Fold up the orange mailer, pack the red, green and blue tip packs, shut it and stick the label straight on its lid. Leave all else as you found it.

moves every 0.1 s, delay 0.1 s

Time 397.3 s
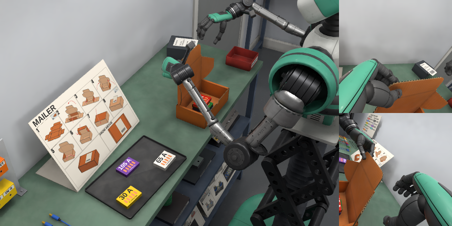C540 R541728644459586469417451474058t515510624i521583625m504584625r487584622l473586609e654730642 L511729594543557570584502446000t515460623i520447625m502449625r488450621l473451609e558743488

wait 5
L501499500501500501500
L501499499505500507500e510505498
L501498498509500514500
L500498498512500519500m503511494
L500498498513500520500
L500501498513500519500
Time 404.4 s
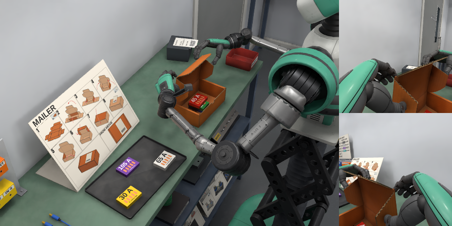C540 R536746628448558437417449522052t514513624i521580625m504581625r487581622l473583609e658745622 L508746588543558569547551428052t513487624i521420625m504419625r488419622l473417609e547730469

R514508488512500517500 L517509491512500517500t503500500
R514509489512500517500 L516510491512501517500
R513511489512500517500 L514512491512501516500
R512512490512500517500t501501501 L513513491512501516500e528517505
R512514491512500517500 L513514492512501517500t501500500i500501500
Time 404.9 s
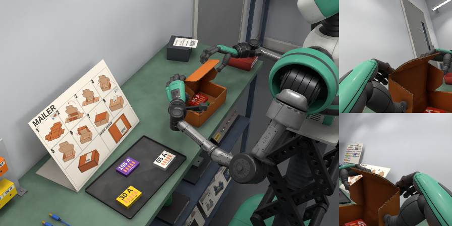C540 R543749621432553450436423505053t515513624i521581625m504581625r487581622l473583609e663750608 L516750584526553580525577441053t516487624i521419625m504419625r488419622l473417609e561740468

R512514491512499516500e504503482 L513515492511501517500
R512514490514499513500t500501500e509500492 L514515493508500518500i500502500
R511514489516500509500e511499494 L515514494504500518500t499500500
R507509492511500505500 L511510496501500513500i500503500
hold
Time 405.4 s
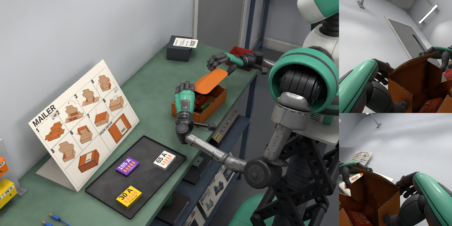C540 R548756617420546461456411485053t515513625i521581625m504581625r487581622l473583609e667751599 L522757580511546588500589454053t516487624i521418625m504419625r488419622l473417609e573746471

hold
R499500500500500500500t501502499i500499500 Li501503500
Lt501499500
Li501504500
Rt501498500i500504500m500504500r500504500l500503500 L500499499494500498500t501506500i500497500m500494500r500494500l500494500
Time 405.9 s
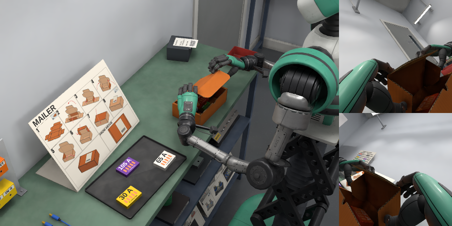C540 R549757616419546463457411482053t515513624i521580625m504581625r487581622l473583609e667751599 L523758580509546588496589454054t515487624i521419625m504419625r488419622l473417609e574746470

Rt501497500i500505500 L498496496484500495500t501509500i500494500m500492500r500492500
Ri500504500l500503500 L497493493476499493500t501510500i500493500
Rt501497500 L496491492473499492500t501507500i500495500
L496491493472498492500t500502500i500497500l500499500
L496491493472498492500t499498500i500499500
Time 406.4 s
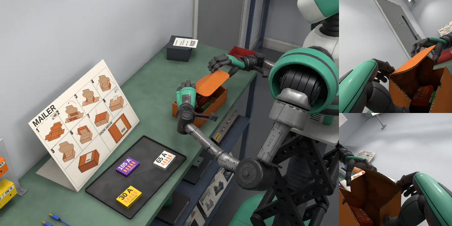C540 R549757616419546463457411482060t515509624i521585625m504584625r487585622l473587609e667751599 L522756577515571569504569428072t516498624i521411625m504412625r488412622l473411609e563737459

Ri500499500 L497491495472497491500i500501500l500499500
Rt502499501 L499490499472497491500l500499500
L500489503472496492500
L501489505472496493500t500499500i500502500
R500499500t501500500 L501489505472495492500
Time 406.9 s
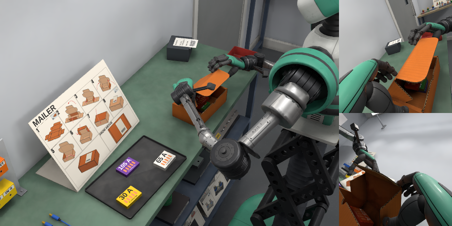C540 R549757616419546463457411482062t515508625i521585625m504584625r487585622l473587609e667751599 L522753575524593529515526404069t515496624i521411625m504412625r488411622l473410609e543718458

R501499501t500503500i500498500m500499500r500496500l500495500 L502489505472494492500
R502496503t500508500i500496500m500498500r500495500 L502490505474492490500
R504493507t500513499i500493500m500496500 L503491506477488489500
R506490510i500495500m500497500 L504492507479485487500
R507489512t500505500m500499500r500504500l499505500 L505492507479484487500
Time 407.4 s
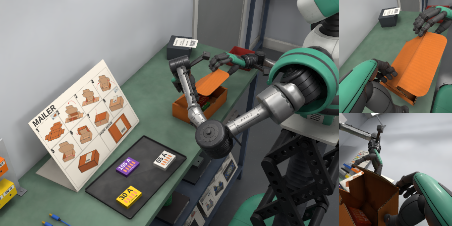C540 R550755618420546463457411482050t515517624i521580625m504582625r487580622l473582609e668751599 L524748576539592492529479407068t515495624i521412625m504412625r488411622l473410609e533715475

R503489513502499497500t500491500i500505500m500503500r500505500l500503500 L508493510482483491500
R495491515505496492500l500503500 L513494515486483499500
R487492517509493485500l500501500 L518496521490484508500
R481494518512491480500 L522497527493485515500e495494527
R478494519515489478500 L524497530494485519500m500501500
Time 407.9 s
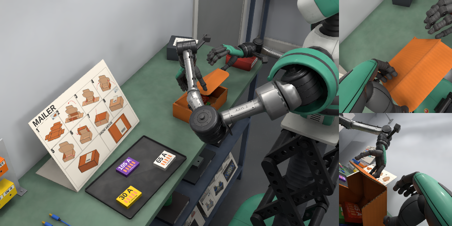C540 R548751625429560463447420472059t515510624i521584625m504584625r487585622l473586609e667748611 L530745582547587482553457427068t515495624i521412625m504411625r488411622l473410609e529713489

R477495520515489477500 L525497530495485521500
R476498516515489477500 L521497526496488518500
R474503509515490477500 L515498517498492512500
R471507501515489477500 L508499508499496506500
R468509496515489477500 L503500502500498503500
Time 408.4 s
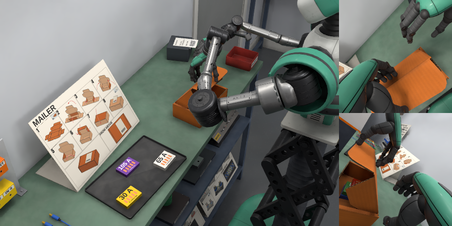C540 R537752633466590471430456444059t515510624i521584625m504584625r487585622l473587609e649735636 L539744595524596483577471443068t515495624i521412625m504412625r488411622l473410609e528710505

R467511493515489477500
R467512493515490477500
R470515488513491481500
R474520479509494488500
R478527470505497494500
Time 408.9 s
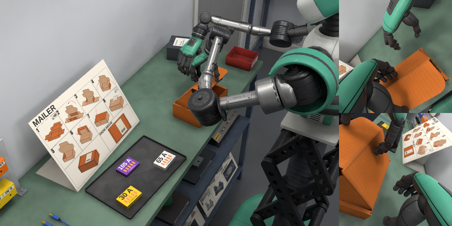C540 R523759629506599491433497426060t515510624i521584625m504584625r487585622l472587609e617721637 L539745595523596483578472444068t515495624i521412625m504412625r488411622l473410609e529710507

R480531465
R484525471
R492514484 Lt501499500
hold
R500500500
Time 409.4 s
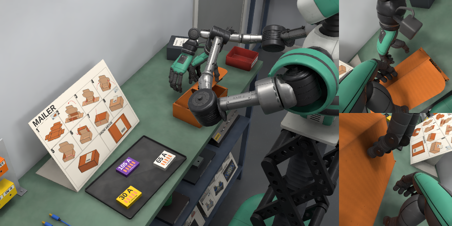C540 R515770617509599494434501425060t515510624i521584625m504584625r487585622l473587609e607720628 L539745595523596483578472443068t515495624i521412625m504412625r488411622l473410609e529710507

hold
R500500499
R501505494 L499500500502500503500
R502511489 L499501499504500506500
R502512488 L502504497506500509500t500499500
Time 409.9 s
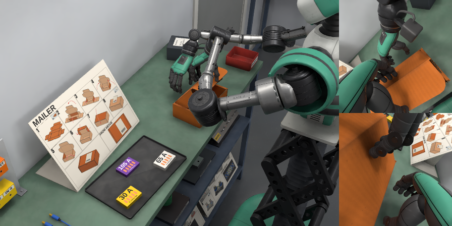C540 R516772616509599494434501425060t515510624i521584625m504584625r487585622l473587609e607721628 L538745595521597485578475443068t516495624i521412625m504412625r488411622l473410609e529710506

R501508491 L505507495507500510500
L505511495509500512500
R500502498 L503513497509500512500t499500500
L497514502507500510500t499500501
L493513506504500507500t498500501
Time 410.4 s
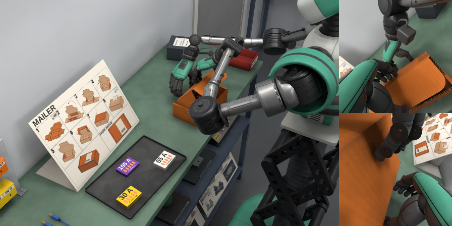C540 R516775613509599494434501425060t515510624i521584625m504584625r487585622l473587609e608723626 L539749594502600498581497441067t516494624i521412625m504412625r488411622l473410609e529713500

L493509505
L496504502501500501500
Lt499497500
hold
Lt499496499
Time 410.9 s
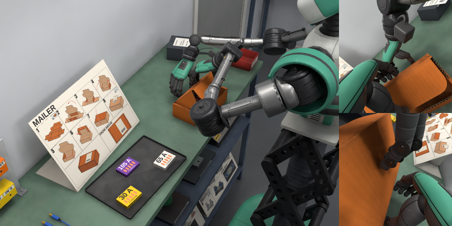C540 R516775613509599494434501425060t515510624i521584625m504584625r487585622l473587609e608723626 L537752596498600501581502441070t515497625i521412625m504412625r488411622l473410609e530715499

L499506501
L499515502
L497521504501500501500t500497500
L493521506e502503500
L492519506503500504500
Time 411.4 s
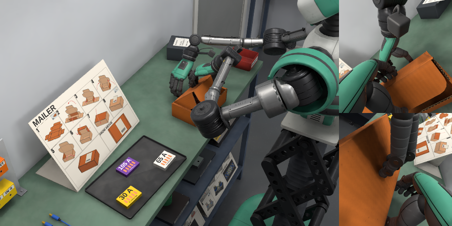C540 R516775613509599494434501425060t515510624i521584625m504584625r487585622l473587609e608723626 L536757596498600502581503442070t513497624i521411625m504411625r488411622l473410609e531716499

L495518503505500507500t502495501
R500500500 L501517499507500510500t502494501
L506517495508500512500t502494501
L507514495507500510500
Lm501501501
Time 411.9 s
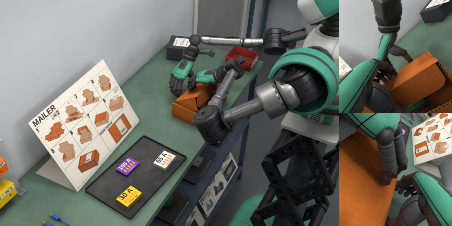C540 R516775613509599494434501425060t515510624i521584625m504584625r487585622l473587609e608723626 L535764597483598512579521443070t514495624i521410625m504410625r488411622l473410609e532719496

Lt502495500i499503500m501503501
Lt501496500m500502500r500504500l500503500
L501504500t501492500i500506501m500503500
L501504500499500498500r500504500l500503500
L503505498496501494500r500501500l499499499
